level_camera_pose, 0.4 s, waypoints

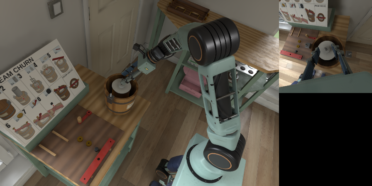R 40 706 644, -57 82 3, 3 -1 100, 50. Base. Camera 1749, 12 78 61, 99 -16 0
R510676411443582503503499600050 B500500500

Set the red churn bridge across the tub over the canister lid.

R507669395444583492484499599050
